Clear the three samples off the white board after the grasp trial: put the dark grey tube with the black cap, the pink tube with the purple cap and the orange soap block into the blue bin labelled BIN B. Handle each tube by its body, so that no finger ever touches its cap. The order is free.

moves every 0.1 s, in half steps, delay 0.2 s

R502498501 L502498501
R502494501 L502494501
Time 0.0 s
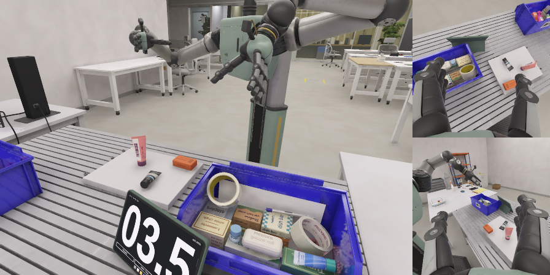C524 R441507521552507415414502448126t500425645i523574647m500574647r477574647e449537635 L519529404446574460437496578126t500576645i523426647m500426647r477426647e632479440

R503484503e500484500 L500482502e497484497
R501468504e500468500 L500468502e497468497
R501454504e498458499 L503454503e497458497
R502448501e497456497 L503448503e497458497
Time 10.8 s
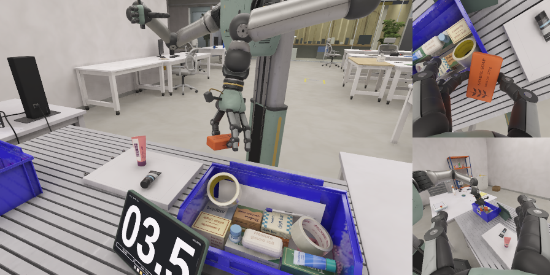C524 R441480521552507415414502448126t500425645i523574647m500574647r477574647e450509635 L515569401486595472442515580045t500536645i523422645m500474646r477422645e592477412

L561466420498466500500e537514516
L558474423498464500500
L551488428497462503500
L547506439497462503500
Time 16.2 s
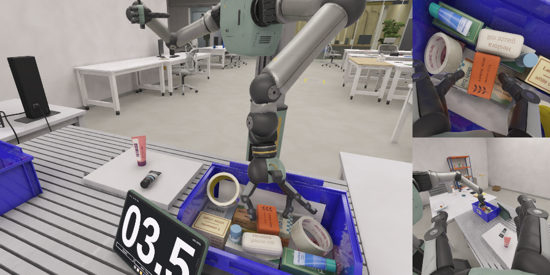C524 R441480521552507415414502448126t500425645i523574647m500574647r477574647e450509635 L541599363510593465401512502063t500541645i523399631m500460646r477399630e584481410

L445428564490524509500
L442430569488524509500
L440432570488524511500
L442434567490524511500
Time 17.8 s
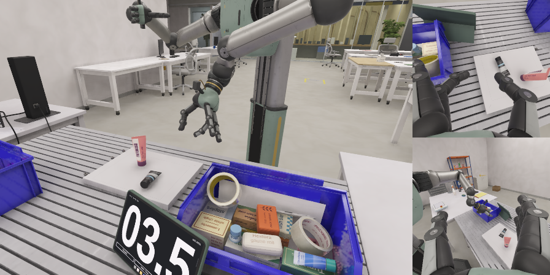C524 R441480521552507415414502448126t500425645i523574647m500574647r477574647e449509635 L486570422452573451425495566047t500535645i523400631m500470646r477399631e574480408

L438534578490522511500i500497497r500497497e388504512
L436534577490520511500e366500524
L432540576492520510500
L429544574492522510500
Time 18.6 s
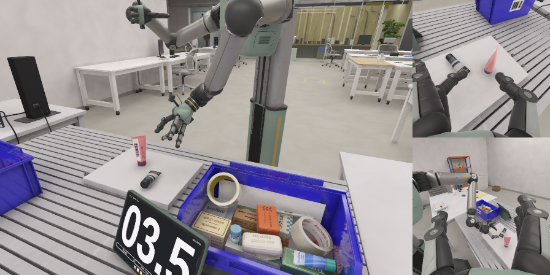C524 R440480521552507415414502448126t500425645i523574647m500574647r477574647e449509635 L457588453429558461451498587052t500536645i523400631m500466646r477399631e525486420

L482518502495512505500e500528508
Le504514501
L500500500500502502500
hold
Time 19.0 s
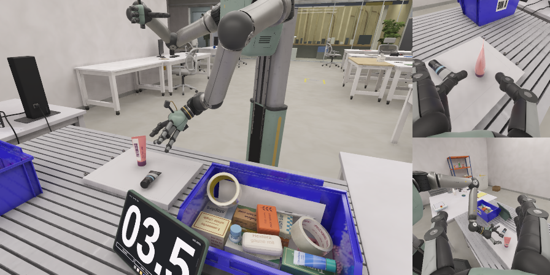C524 R441480521552507415414502448126t500425645i523574647m500574647r477574647e450509635 L450593456423554466460500592052t500536645i523400631m500466646r477399631e520496425

hold
hold
L491508490500506500500
L477516483499512502500
L471520480500512502500
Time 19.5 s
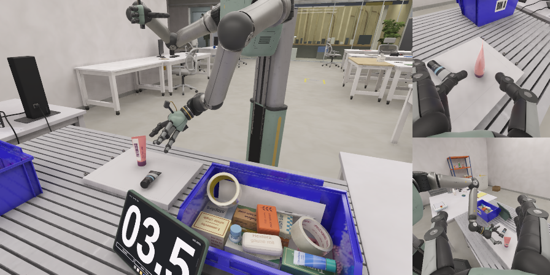C524 R441480521552507415414502448126t500425645i523574647m500574647r477574647e450509635 L450593456422553467461500592052t500536645i523400631m500466646r477399631e520496425

L472520484500508500500
L474518488500504500500
L475514491
L476512493
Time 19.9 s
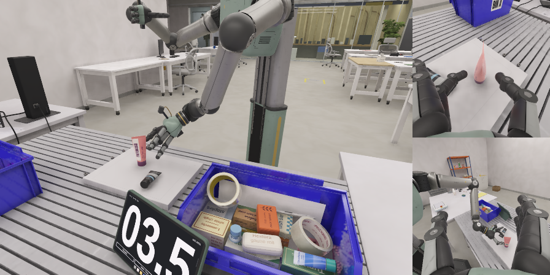C524 R441480521552507415414502448126t500425645i523574647m500574647r477574647e450509635 L444597452419553473468500595052t500536645i523400631m500466646r477399631e521497425

L480512494
L489508496
hold
hold
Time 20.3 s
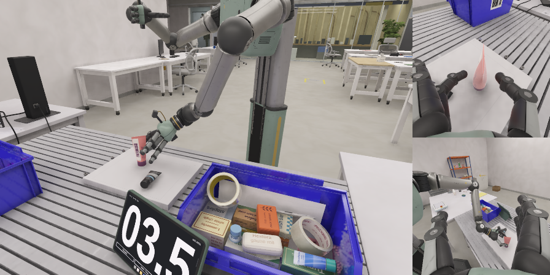C524 R441480521552507415414502448126t500425645i523574647m500574647r477574647e450509635 L438601450419553473469500595052t500536645i523400631m500466646r477399631e520499426

hold
hold
hold
L504500499
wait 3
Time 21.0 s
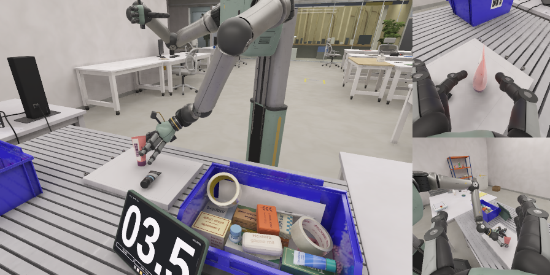C524 R441480521552507415414502448126t500425645i523574647m500574647r477574647e450509635 L438601450419553473469500595052t500536645i523400631m500466646r477399631e520499426

Lt500497500i500498498m500503500r500498498
Lt500493500m500507500
Lt500490500m500510500
Lt500488500m500512500
Lt500488500m500512500
Lt500488500m500511500
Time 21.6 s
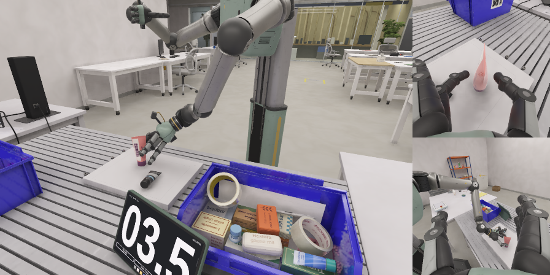C524 R441480521552507415414502448126t500425645i523574647m500574647r477574647e450509635 L438601450419553473469500595039t500530645i523400632m500473646r477400632e520500426

Lt500497499m500504499
Lt500492497i500499499m500512496r500500499
Lt500487495i500502502m500520492r500503502
Lt500484494i500505504m500523490r500505504
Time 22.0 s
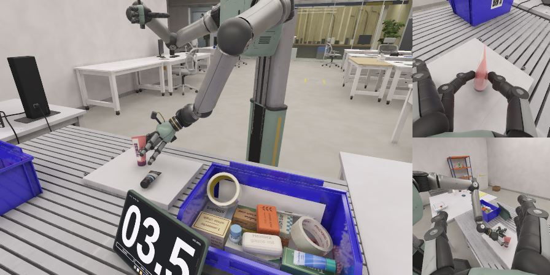C524 R441480521552507415414502448126t500425645i523574647m500574647r477574647e450509635 L438601450419553473469500595021t500520645i523400632m500482647r477400632e520500426

Li500507505r500505504
Li500507505r500504503
Li500506504
Li500507504r500502501
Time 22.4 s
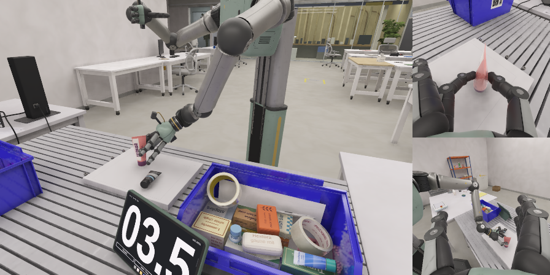C524 R441480521552507415414502448126t500425645i523574647m500574647r477574647e450509635 L438601450419553473469500595017t500519644i523405636m500484646r477408638e520500426

hold
L504486499501498498500i500506503r500501501
L504464499503492497500i500506503r500504502
L509440494507484494500i500506503
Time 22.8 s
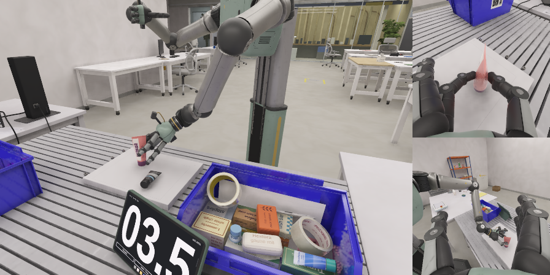C524 R441480521552507415414502448126t500425645i523574647m500574647r477574647e450509635 L438601450419553473469500595017t500519644i523413641m500484646r477411640e520500426

L520418487510478491500i500506503r500503502
L531408474512472489500r500504502
L543416463514472489500
L554430450514472489500r500502501
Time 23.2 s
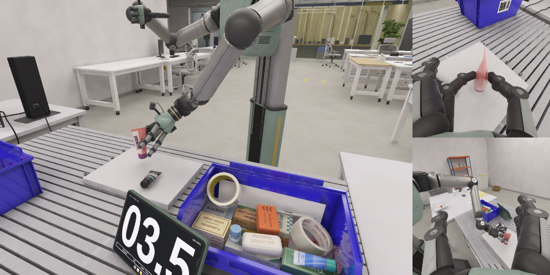C524 R441480521552507415414502448126t500425645i523574647m500574647r477574647e450509635 L440590449425558468459497591017t500519644i523420644m500484646r477414642e527493420

L564444440512472489500r500502501
L570456432510474489500
L575466427510474489500
L579476426512474491500
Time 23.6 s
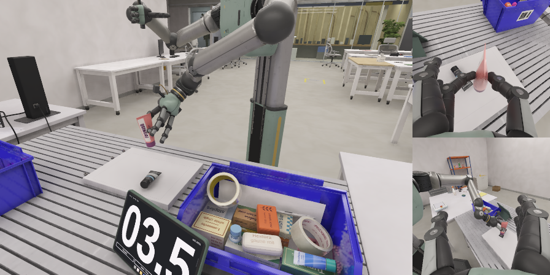C524 R441480521552507415414502448126t500425645i523574647m500574647r477574647e450509635 L451574439437567459440493580017t500519644i523422645m500484646r477417643e545491413

L581480425512474491500
L579480426510476489500
L579478426510476489500
L578480428512476489500
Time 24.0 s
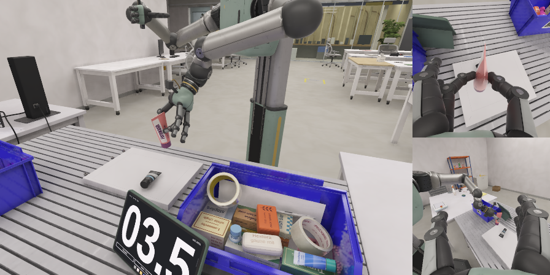C524 R441480521552507415414502448126t500425645i523574647m500574647r477574647e450509635 L470568421451575455425491565017t500519644i523422645m500484646r477418644e564486409

L579480426512474489500
L577478426510476489500
L577478426510476489500
L578478428510476491500
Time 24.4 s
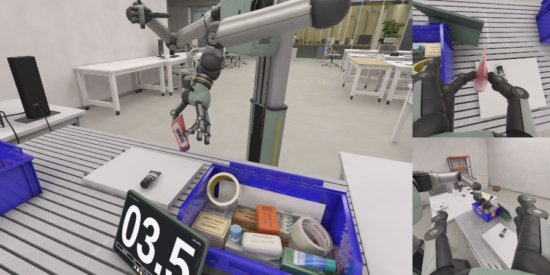C524 R441480521552507415414502448126t500425645i523574647m500574647r477574647e450509635 L485564407464581454415492552017t500519644i523422645m500484646r477418644e575482409

L578478428510476491500
L578478428512476489500
L577480426510476489500
L578486428510474489500
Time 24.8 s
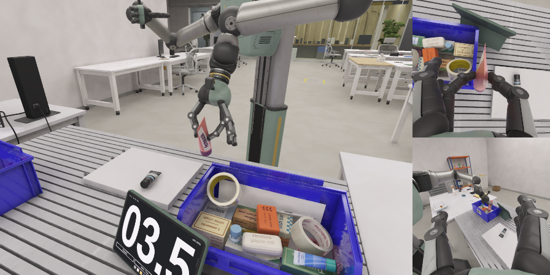C524 R441480521552507415414502448126t500425645i523574647m500574647r477574647e449509635 L502560391478586455407494535017t500519644i523422645m500484646r477418644e588478410

L576500429512472489500
L570518432514470489500
L560540443514468489500
L545558456513468487500
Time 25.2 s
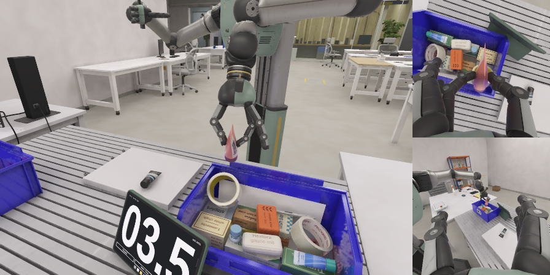C524 R441480521552507415414502448126t500425645i523574647m500574647r477574647e449509635 L519558375493591460401499516017t500519644i523422645m500484646r477418644e594476412

L530574470513470487500
L517576484510476489500e439516486
L509560494507482494500
L504534499503490497500
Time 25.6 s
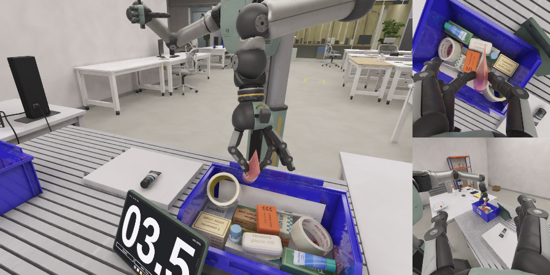C524 R441480521552507415414502448126t500425645i523574647m500574647r477574647e449509635 L529571364510595471401508493017t500519644i523422645m500484646r477418644e586479410

L505516503
hold
hold
hold
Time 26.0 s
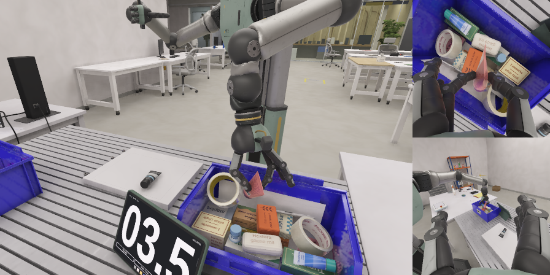C524 R441480521552507415414502448126t500425645i523574647m500574647r477574647e450509635 L531580363516596476402512485017t500519644i523422645m500484646r477418644e579481409

hold
hold
L499496506
L499496506500498500500
hold
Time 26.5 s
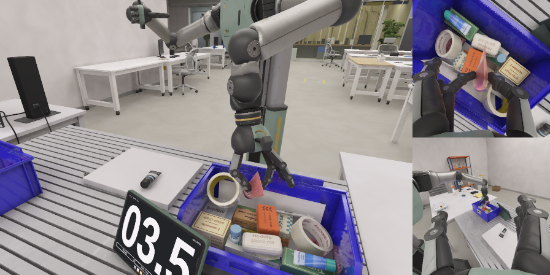C524 R441480521552507415414502448126t500425645i523574647m500574647r477574647e450509635 L530580363515596475402512485017t500519644i523422645m500484646r477418644e579481409

hold
L502514501
L502532501
L504540499
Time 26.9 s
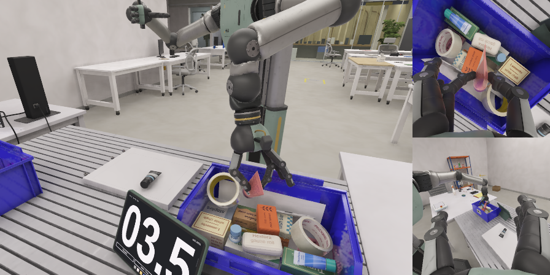C524 R441480521552507415414502448126t500425645i523574647m500574647r477574647e450509635 L530581363516596476402512484017t500519644i523422645m500484646r477418644e579481409

L504540499
L502534501
L502524501
L503512503
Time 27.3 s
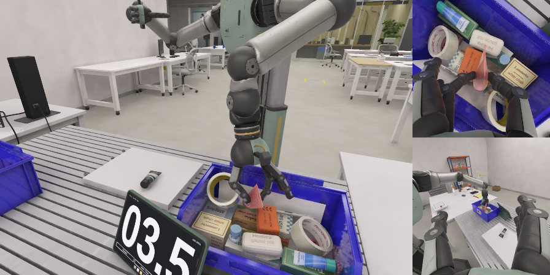C524 R441480521552507415414502448126t500425645i523574647m500574647r477574647e450509635 L531590363516596476402512484017t500519644i523422645m500484646r477418644e576483409

hold
hold
L500496502
Lt500489496m500516494r500501500
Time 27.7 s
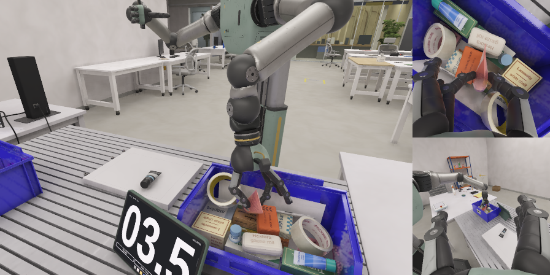C524 R441480521552507415414502448126t500425645i523574647m500574647r477574647e450509635 L531593363516596476402512484017t500519644i523422645m500484646r477418644e575485409

Lt500496499m500506498
Lt500501500m500499500r500499500
Lr500499500
Lt500501500
Lt500501500m500500499
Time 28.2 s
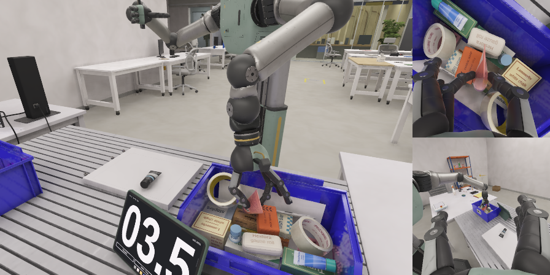C524 R441480521552507415414502448126t500425645i523574647m500574647r477574647e450509635 L531592363516596476402512484021t500520645i523422645m500482646r477418644e575485409

Lt500503500m500498500
Lt500508500i500492496m500492500r500493496
Lt500511500i500486492m500488500r500489493
Lt500509500i500481488m500490500r500488493
Lr500489493
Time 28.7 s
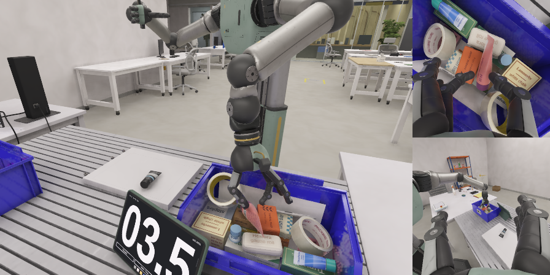C524 R441480521552507415414502448126t500425645i523574647m500574647r477574647e450509635 L531592363516596476402512484029t500525645i523419644m500478646r477416643e575485409

Li500489492m500497501r500490492
Li500493494r500493494
Li500495496
hold
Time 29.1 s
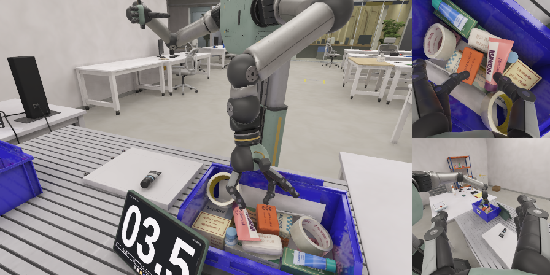C524 R441480521552507415414502448126t500425645i523574647m500574647r477574647e450509635 L531592363516596476402512484045t500532645i523401632m500470647r477403634e575485409

hold
L497476505
L490454511
L466442531499504502500
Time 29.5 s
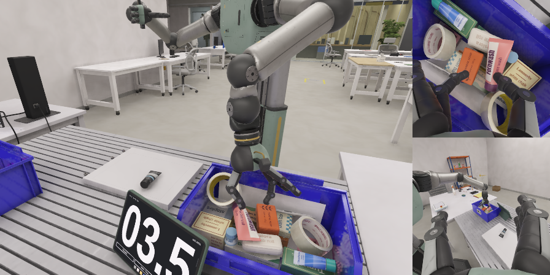C524 R441480521552507415414502448126t500425645i523574647m500574647r477574647e450509635 L531592363516596476402512484045t500532645i523398629m500469647r477403634e575485409

L442444551499508502500
L428450560498510500500
L423456564496510501500
L419466564497510503500
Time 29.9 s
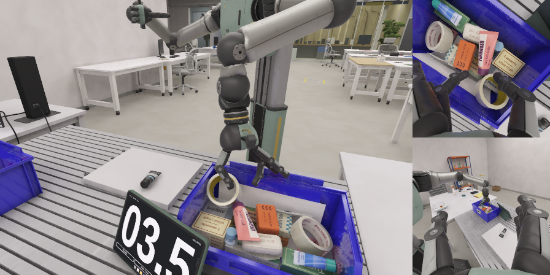C524 R441480521552507415414502448126t500425645i523574647m500574647r477574647e450509635 L522581370513596474401510488045t500532645i523398629m500469647r477403634e576482409

L417474567499510502500t500502500m500499500e434490499
L418484569499510502500t500505500m500495500e424482501
L416492569499510502500t500506500m500494500e415478506
L418506571499510502500e408478511
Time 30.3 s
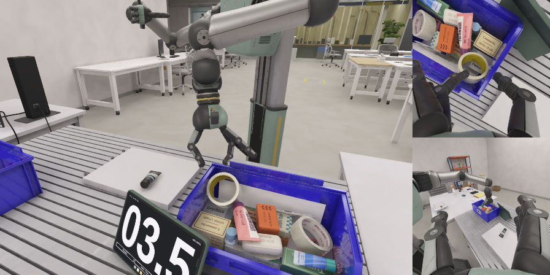C524 R441480521552507415414502448126t500425645i523574647m500574647r477574647e450509635 L501574385509595471400508496047t500533645i523398629m500468647r477403634e562480408

L418516569499510502500e405478516
L422526568499510502500e405492524
L423534565497510503500
L425542565499510502500
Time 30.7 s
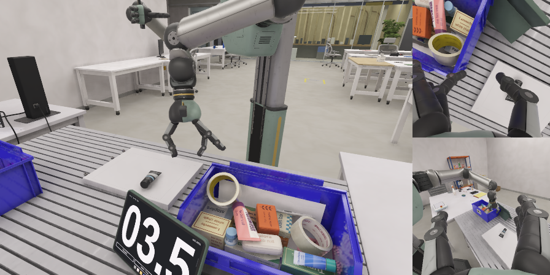C524 R441480521552507415414502448126t500425645i523574647m500574647r477574647e450509635 L485577398506595469400507503056t500537645i523398629m500464647r477403634e547476410

L426546563499508502500
L424548561499508502500
L428550560499508502500
L431556557499508504500
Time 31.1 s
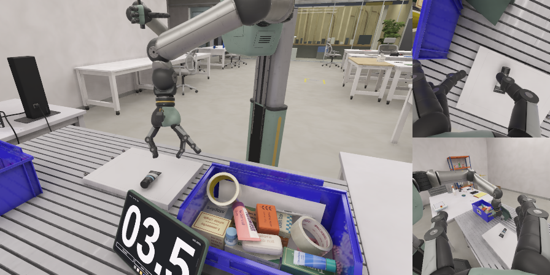C524 R441480521552507415414502448126t500425645i523574647m500574647r477574647e450509635 L468586411503595468401506509056t500538645i523398629m500464647r477403634e529480417

L440558549497510505500
L460552530497510505500
L479540515499508502500
L495522503
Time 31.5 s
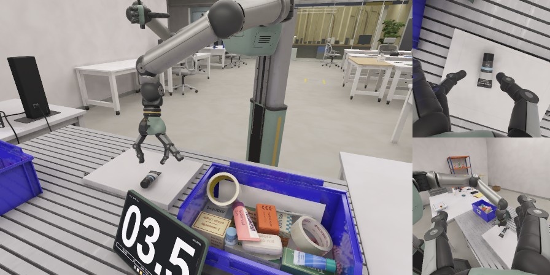C524 R441480521552507415414502448126t500425645i523574647m500574647r477574647e450509635 L453599422499594466401504516056t500538645i523398629m500464647r477403634e514488428

L502506500500502502500
hold
hold
L502498501
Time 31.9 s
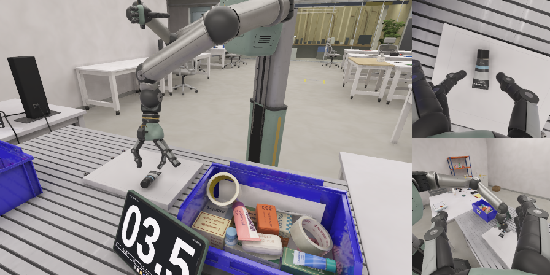C524 R441480521552507415414502448126t500425645i523574647m500574647r477574647e450509635 L451603423497594466402504518056t500538645i523398629m500464647r477403634e511492431

hold
hold
L504500499
hold
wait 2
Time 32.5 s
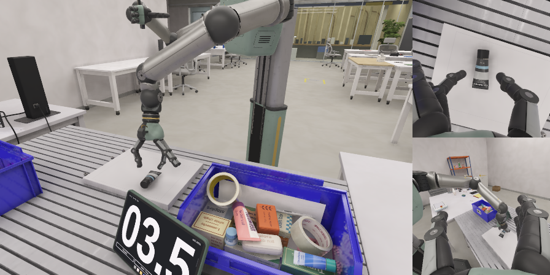C524 R441480521552507415414502448126t500425645i523574647m500574647r477574647e450509635 L452603423497594466402503519056t500538645i523398629m500464647r477403634e512492431

L503512497
L503526493500502500500
L502534491
L500532492
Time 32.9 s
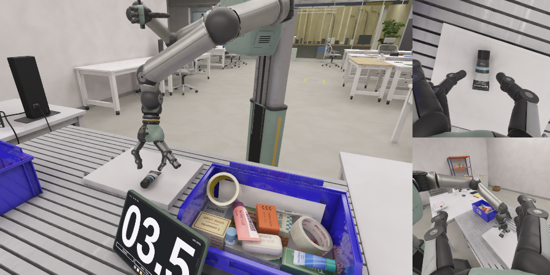C524 R441480521552507415414502448126t500425645i523574647m500574647r477574647e450509635 L452607422497594466402504519056t500538645i523398629m500464647r477403634e511494432

L503530493
L503526495
L503524497
L501520498
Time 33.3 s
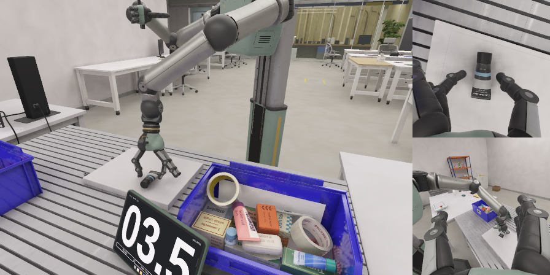C524 R441480521552507415414502448126t500425645i523574647m500574647r477574647e450509635 L452613421497594466402504519056t500538645i523398629m500464647r477403634e511497433

L502512500
hold
L506510499500500498500t500503501
hold
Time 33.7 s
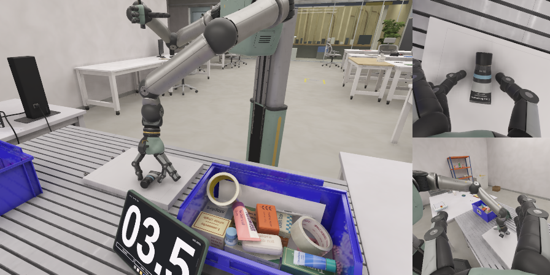C524 R441480522552507415414502448126t500425645i523574647m500574647r477574647e450509635 L451615420495594466402502519055t500536644i523398629m500464647r477403634e510500435

L506508499
L506506499
L506502499t500500501m500502500r500494495
Lt500496501m500505500
Lt500492501m500509500
Lt500489500m500511500
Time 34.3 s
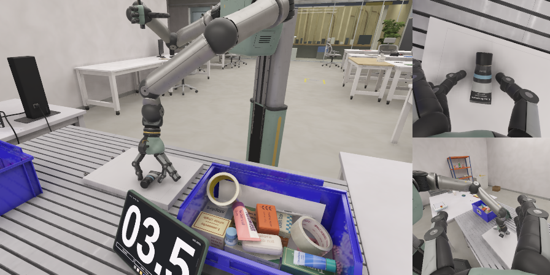C524 R441480521552507415414502448126t500425645i523574647m500574647r477574647e450509635 L451615420495594466402502520056t500537644i523398629m500464647r477402634e511499434

L506504499t500488500m500512500
Lt500487500m500512500
Lt500488500m500506500
Lt500494500m500505500
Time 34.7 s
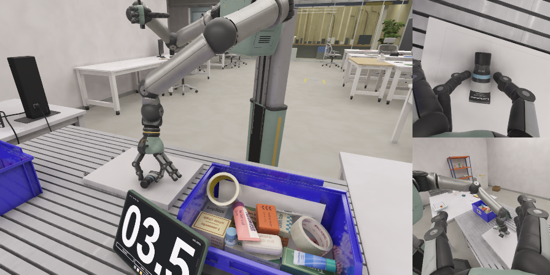C524 R441480521552507415414502448126t500425645i523574647m500574647r477574647e450509635 L451615420495594466402502520036t500530645i523398629m500476647r477397629e510499434

Lt500496498i500501501m500507497r500501501
Lt500492497i500505504m500515495r500504503
Lt500488496i500506505m500520492r500507506
Lt500487496i500506505m500518493r500507506
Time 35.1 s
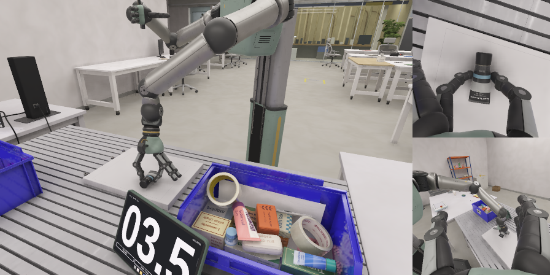C524 R441480521552507415414502448126t500425645i523574647m500574647r477574647e450509635 L451615420495594466402502519030t500527646i523398630m500479647r477397629e510499434

Lt500486496i500506505m500518493r500506505
Li500506505r500506505
Li500507505r500506505
L508500498i500507504
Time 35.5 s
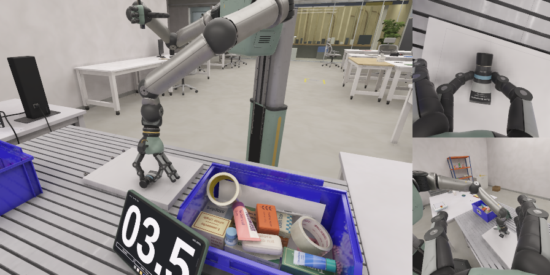C524 R441480521552507415414502448126t500425645i523574647m500574647r477574647e450509635 L451615420495594466402502519028t500526645i523405635m500480646r477405636e510499434

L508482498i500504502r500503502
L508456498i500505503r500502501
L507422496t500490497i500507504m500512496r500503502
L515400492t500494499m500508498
